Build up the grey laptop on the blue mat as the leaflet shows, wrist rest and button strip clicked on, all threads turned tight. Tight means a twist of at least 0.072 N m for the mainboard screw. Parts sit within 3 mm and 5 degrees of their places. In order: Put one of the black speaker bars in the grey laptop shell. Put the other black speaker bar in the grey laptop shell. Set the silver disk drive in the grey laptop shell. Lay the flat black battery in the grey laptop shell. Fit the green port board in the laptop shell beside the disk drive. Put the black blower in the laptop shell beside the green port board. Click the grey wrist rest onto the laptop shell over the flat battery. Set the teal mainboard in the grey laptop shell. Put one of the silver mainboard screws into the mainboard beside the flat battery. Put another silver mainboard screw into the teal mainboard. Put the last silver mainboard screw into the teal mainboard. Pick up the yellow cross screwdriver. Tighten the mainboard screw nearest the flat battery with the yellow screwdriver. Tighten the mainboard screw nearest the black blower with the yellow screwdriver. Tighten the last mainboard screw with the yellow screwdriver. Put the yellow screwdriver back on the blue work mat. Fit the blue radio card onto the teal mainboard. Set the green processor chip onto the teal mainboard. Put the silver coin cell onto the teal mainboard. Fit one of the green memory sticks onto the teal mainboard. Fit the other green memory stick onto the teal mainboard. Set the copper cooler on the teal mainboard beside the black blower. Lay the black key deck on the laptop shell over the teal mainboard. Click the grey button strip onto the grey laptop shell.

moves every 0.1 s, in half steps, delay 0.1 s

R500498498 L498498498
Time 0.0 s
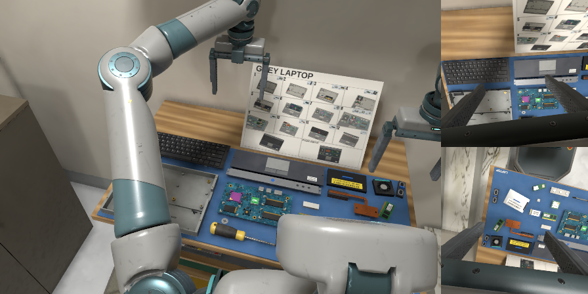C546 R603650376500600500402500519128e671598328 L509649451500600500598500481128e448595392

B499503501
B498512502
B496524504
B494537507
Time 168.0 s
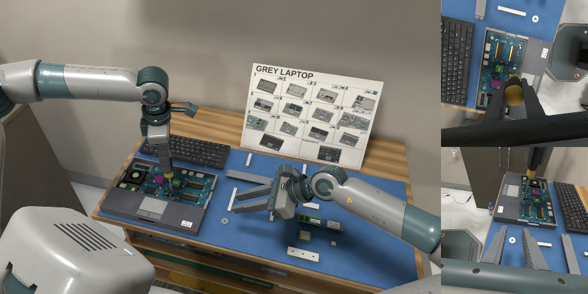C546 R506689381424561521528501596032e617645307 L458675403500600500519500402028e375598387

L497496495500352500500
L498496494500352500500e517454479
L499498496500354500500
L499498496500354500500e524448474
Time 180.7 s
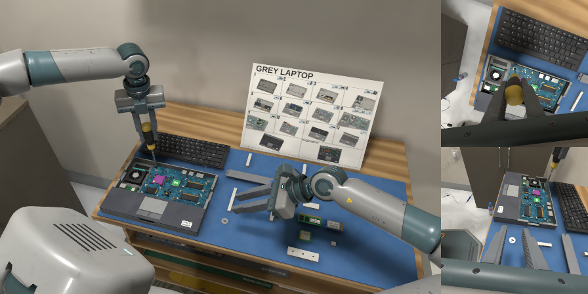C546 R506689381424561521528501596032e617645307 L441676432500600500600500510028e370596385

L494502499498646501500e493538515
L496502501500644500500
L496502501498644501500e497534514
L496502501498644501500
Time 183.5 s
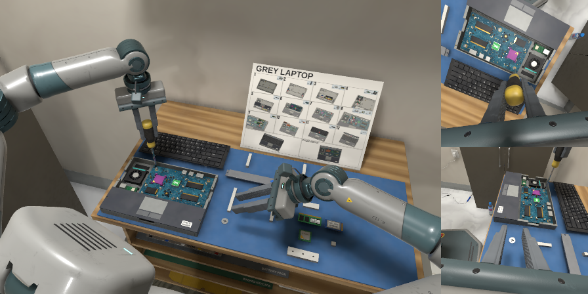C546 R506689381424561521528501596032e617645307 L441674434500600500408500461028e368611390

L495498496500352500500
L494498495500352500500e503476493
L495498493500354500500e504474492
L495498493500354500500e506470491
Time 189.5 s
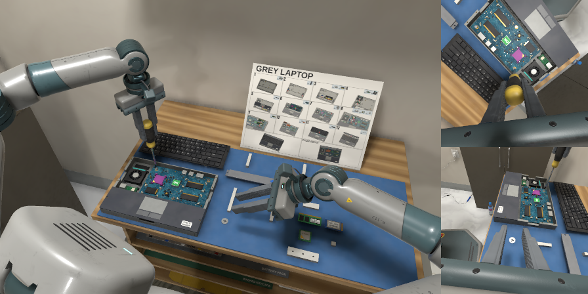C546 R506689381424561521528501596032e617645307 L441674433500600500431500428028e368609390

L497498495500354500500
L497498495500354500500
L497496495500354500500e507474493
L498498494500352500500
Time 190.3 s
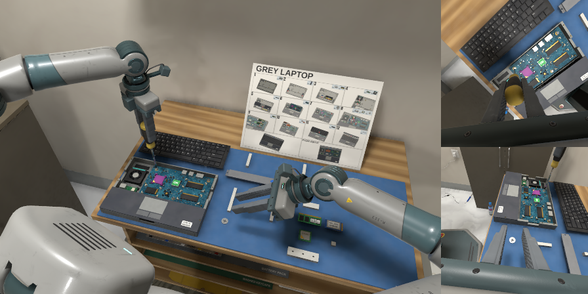C546 R506689381424561521528501596032e617645307 L441675432500600500575500433028e369600387

L501498497500354500500
L501498497500352500500e523462487
L502498496500352500500
L502496499500352500500
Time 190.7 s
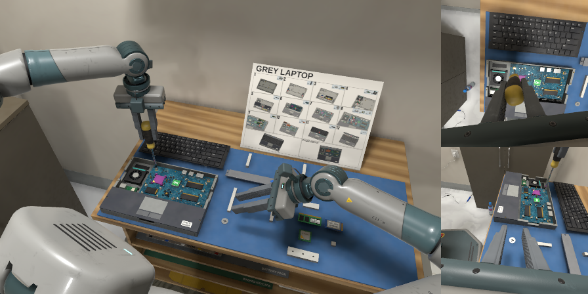C546 R506689381424561521528501596032e617645307 L441675432500600500600500507028e371595385

L502498499500360500500e525466487
L500504500502398499500
L499512498
hold
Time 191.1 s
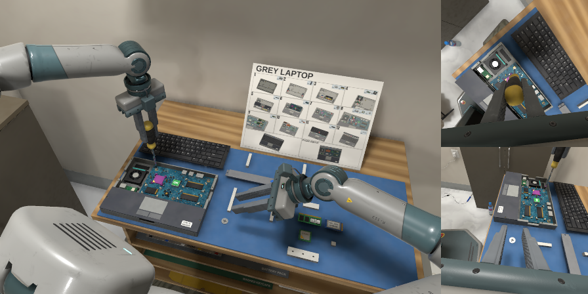C546 R506689381424561521528501596032e617645307 L442675432500600500568500573028e374589382

L496508498500492500500
hold
hold
hold
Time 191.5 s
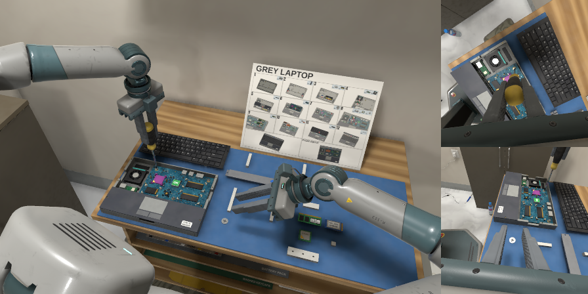C546 R506689381424561521528501596032e617645307 L442676432500600500560500580028e375588382

L498502497500546500500
L496502498500590500500e490530514
L495502496500628500500
L493502497499642498500e482542517
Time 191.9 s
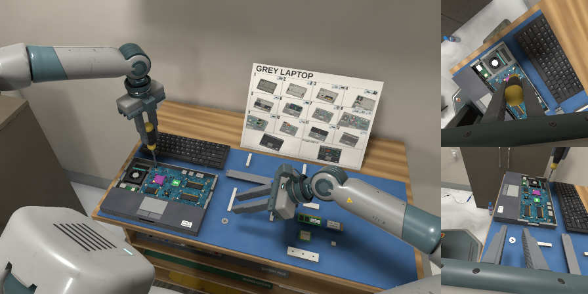C546 R506689381424561521528501596032e617645307 L442676432500600501573500569028e374590383

L493502497499648498500
L494502499500648500500
L494502499500648500500e488542518
L494502499500648500500
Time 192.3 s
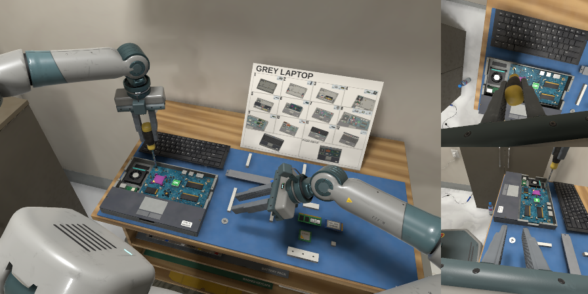C546 R506689381424561521528501596032e617645307 L441676432500600500600500498028e371596385

L494502499499650498500e491538516
L494502499500650500500
L496502501500650500500
L496502501500648500500e497538514
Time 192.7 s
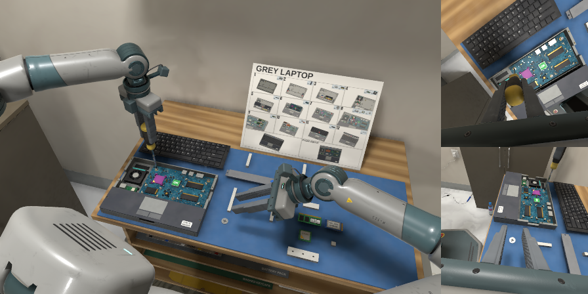C546 R506689381424561521528501596032e617645307 L441676432500600500568500427028e368601387

L497502502498648501500
L497502502498648501500e501532512
L497502502500650500500
L498502501500650500500e502528511
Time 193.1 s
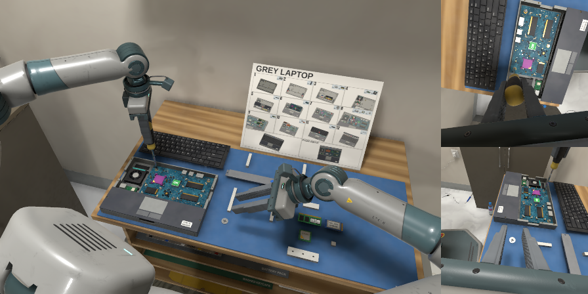C546 R506689381424561521528501596032e617645307 L441676433500600500495500400028e368607389

L498502501500650500500
L500502500500648500500e503526508
L500502500500648500500
L500502500500648500500e506524508
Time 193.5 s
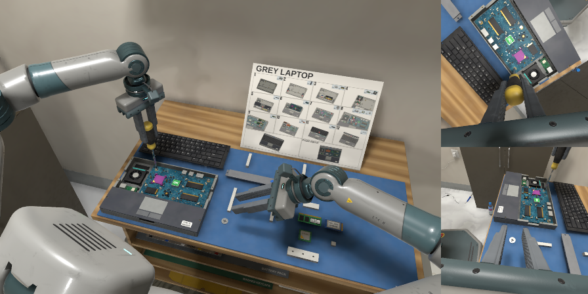C546 R506689381424561521528501596032e617645307 L441676433500600500425500434028e367611390

L501502497500650500500
L501502497500650500500
L501502497500650500500e505522507
L499500496500642500500
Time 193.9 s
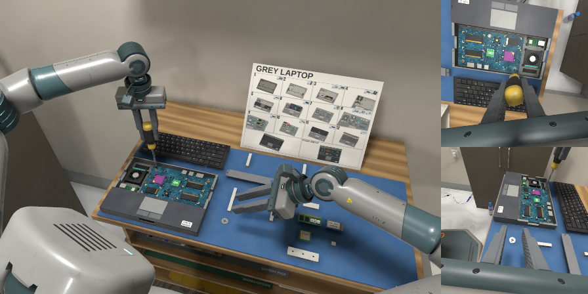C546 R506689381424561521528501596032e617645307 L442676433500600500402500518028e368615391

L498494497500604500500
L498488497500554500500
L496486498500480500500
L494488499500420500500e506484498
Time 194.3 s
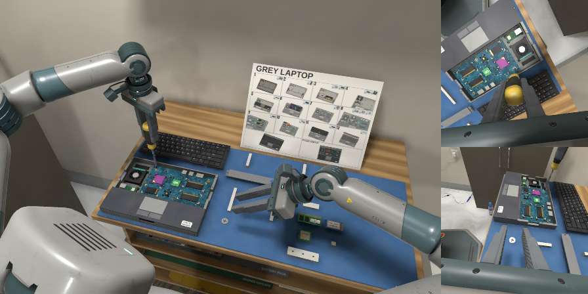C546 R506689381424561521528501596032e617645307 L442676433500600500424500565028e368616392

L494492499500380500500e505480497
L496496501500362500500e504478495
L494496499501356502500
L494498499501354502500
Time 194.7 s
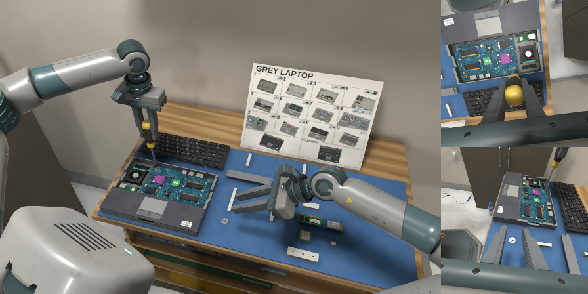C546 R506689381424561521528501596032e617645307 L441675433500600499402500519028e368613391

L493498497501354502500e501482494
L495498496502354499500
L495496496502352499500e502474492
L495498493500352500500
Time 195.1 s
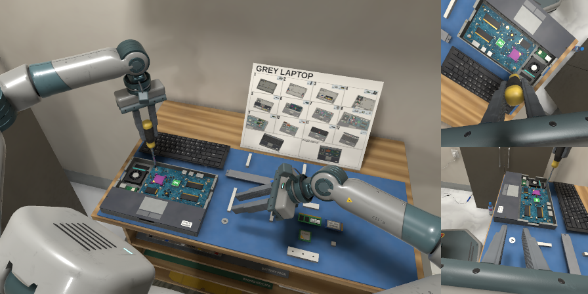C546 R506689381424561521528501596032e617645307 L441675433500600500418500443028e368610390

L497498495500352500500e507474493
L497498495500354500500
L497498495500354500500e507472493
L497496495500354500500
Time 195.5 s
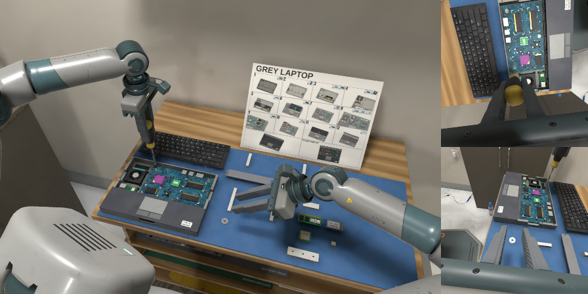C546 R506689381424561521528501596032e617645307 L441675433500600500484500401028e368606389

L498496494500354500500e510470490
L498498494500352500500
L500498493500352500500e512468489
L501498494500352500500
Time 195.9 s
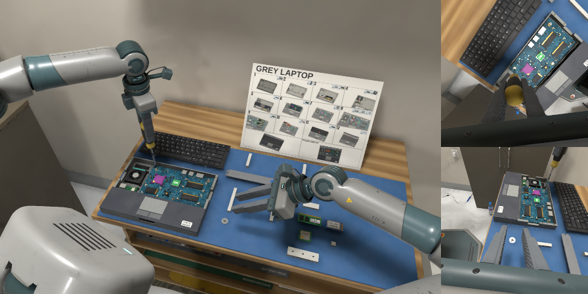C546 R506689381424561521528501596032e617645307 L441675432500600500559500420028e369601387

L502496496500354500500e517466489
L501498497500354500500
L502496499500354500500e520466486
L501498497500352500500
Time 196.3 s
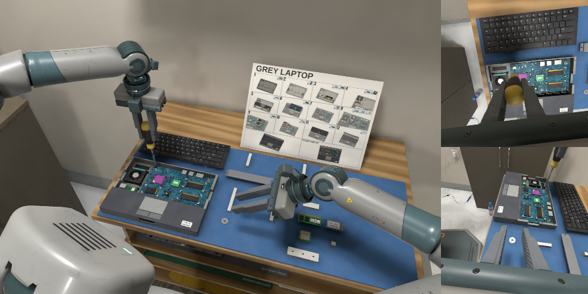C546 R506689381424561521528501596032e617645307 L441675432500600500599500487028e371596385

L500496500502352499500e526462485
L500498500502360499500
L500504500502398499500
L499512498
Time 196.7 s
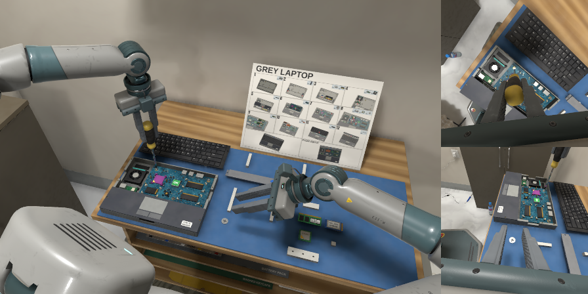C546 R506689381424561521528501596032e617645307 L442675432500600500573500569028e374589382

L499514498500476500500
hold
hold
L498502497
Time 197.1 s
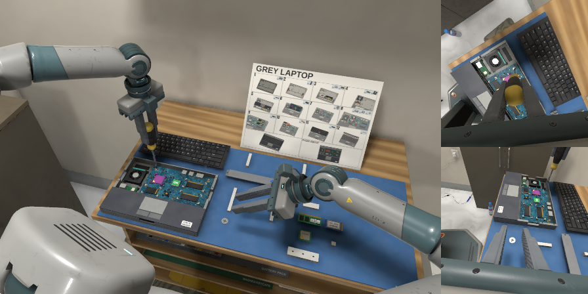C546 R506689381424561521528501596032e617645307 L442676432500600500560500580028e375589382

hold
hold
L496502498500546500500e497516509
L496502498500590500500
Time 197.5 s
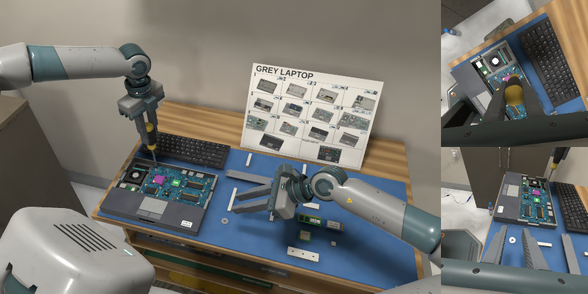C546 R506689381424561521528501596032e617645307 L442676432500600500560500580028e375589382

L495502496500628500500e484538519
L493502497499642498500
L493502497499648498500e482542517
L493502497499650498500
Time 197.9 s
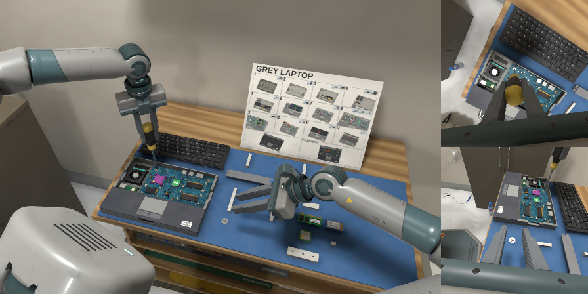C546 R506689381424561521528501596032e617645307 L441676432500600500596500528028e372593384

L494502499500650500500e487542516
L494502499500650500500
L494502499500648500500e491538516
L494502499500648500500
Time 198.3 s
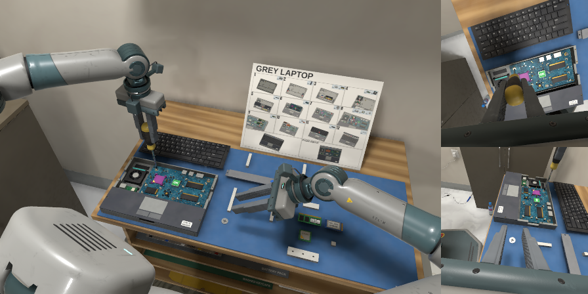C546 R506689381424561521528501596032e617645307 L441676432500600500587500450028e370599386

L496502501500648500500e495536513
L496502501500650500500
L497502502498650501500e498534511
L497502502498650501500
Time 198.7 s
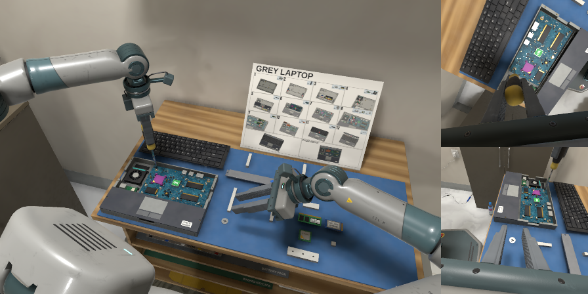C546 R506689381424561521528501596032e617645307 L441676433500600501525501403028e368604388

L497502502500650500500e501532512
L497502502500648500500
L498502501500648500500e502530511
L498502501500648500500
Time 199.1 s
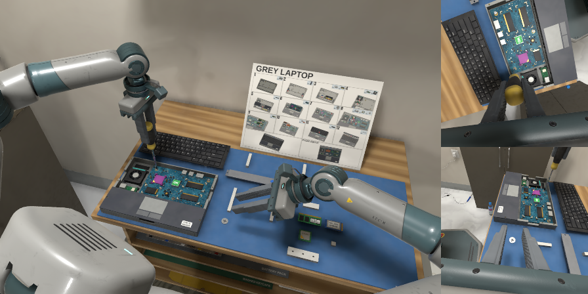C546 R506689381424561521528501596032e617645307 L441676433500600500448500415028e367608389

L500502500500650500500e507526510
L500502500500650500500
L499502498500650500500e505520507
L501502497500650500500
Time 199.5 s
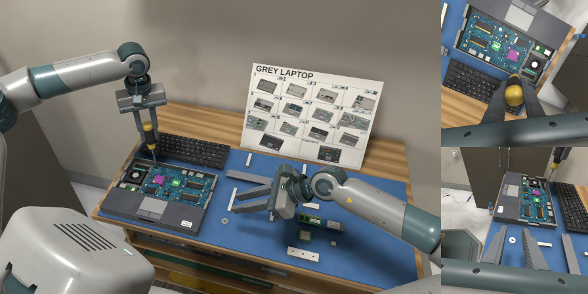C546 R506689381424561521528501596032e617645307 L441676433500600500402500478028e368612391

L501502497500650500500
L499500496500642500500e505522507
L498494497502604499500
L498488497502554499500
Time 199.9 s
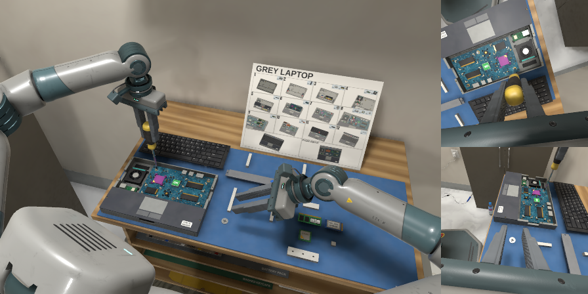C546 R506689381424561521528501596032e617645307 L442676433500600500416500554028e368616392

L496486498500482500500
L497488499501420502500e506488498
L496492501500378500500e505482497
L494496499500360500500e505480497
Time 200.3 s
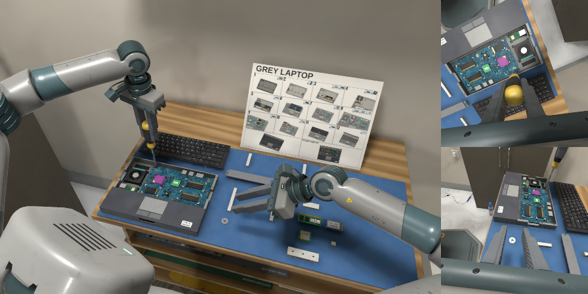C546 R506689381424561521528501596032e617645307 L442675433500600500411500546028e368615391

L493496500500356500500
L493498497500354500500e504478495
L493498497500354500500
L495498496500354500500
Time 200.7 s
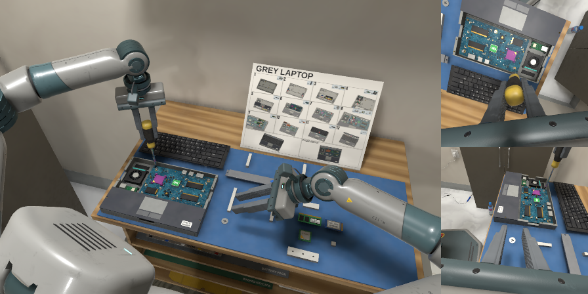C546 R506689381424561521528501596032e617645307 L441675433500600500405500470028e368612391

L495496493500354500500e503478493
L495498493500354500500e505476494
L497498495500354500500e507472493
L497498495500354500500
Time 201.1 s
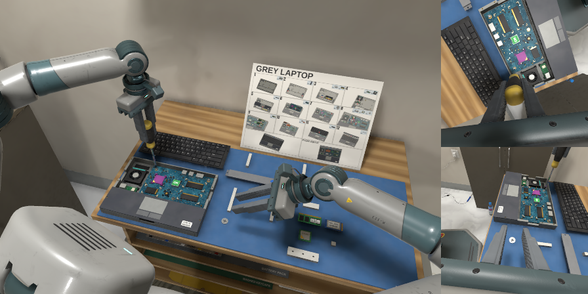C546 R506689381424561521528501596032e617645307 L441675433500600500464500407028e367607389

L497498495500352500500e510474493
L497496495500352500500
L498496494500352500500e510470490
L498496494500354500500
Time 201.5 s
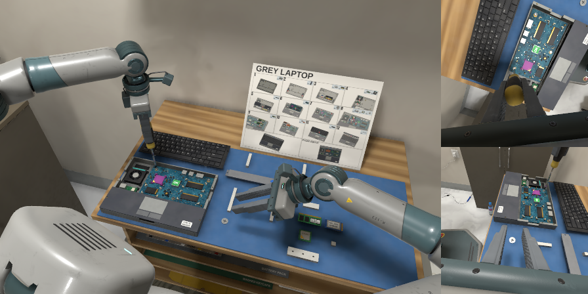C546 R506689381424561521528501596032e617645307 L441675433500600500533500406028e368604388

L501498494500354500500e515468490
L499498496500354500500
L502498496500352500500e519466489
L501498497500352500500
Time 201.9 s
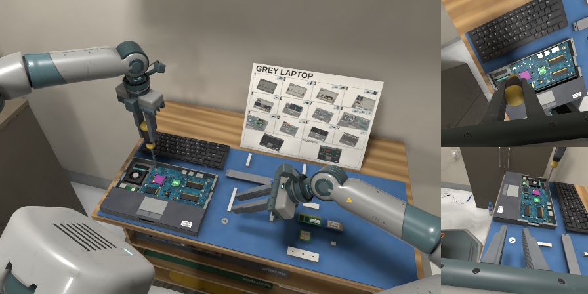C546 R506689381424561521528501596032e617645307 L441675432500600500591500458028e369598386

L502498499500352500500e524466489
L502496499500354500500
L502496499500354500500e527464486
L502498499502360499500
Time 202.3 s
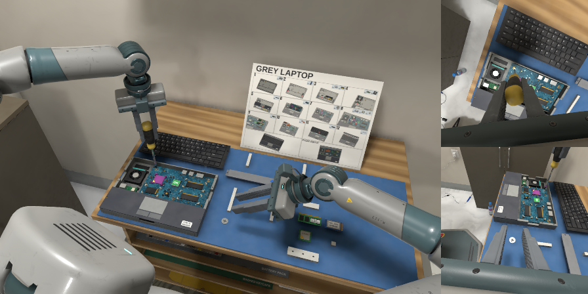C546 R506689381424561521528501596032e617645307 L441675432500600500593500536028e372593384

L499506498502398499500
L499512498502440499500
L497512499
hold
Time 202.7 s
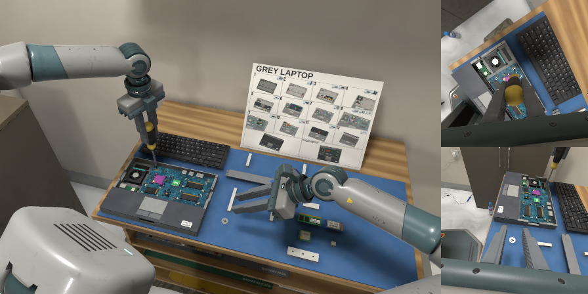C546 R506689381424561521528501596032e617645307 L442676432500600500561500579028e375588382

hold
hold
L498502497500546500500e497514507
L496502498500590500500
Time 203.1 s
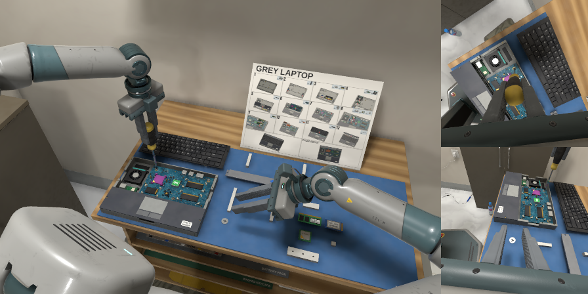C546 R506689381424561521528501596032e617645307 L442676432500600500560500580028e375589382

L495502496500628500500e482538517
L493502497499642498500
L493502497499648498500e480542516
L493502497499648498500
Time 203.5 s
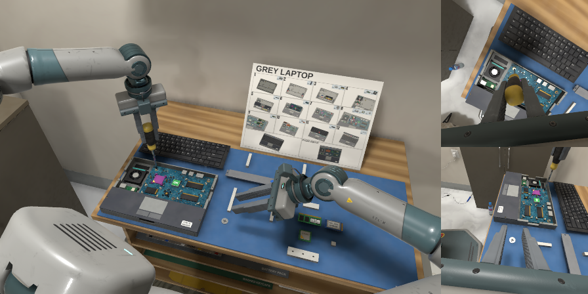C546 R506689381424561521528501596032e617645307 L442676432500600500596500528028e373593384

L493502497500648500500
L494502499500648500500e487542516
L494502499500650500500
L494502499499650498500e493536515
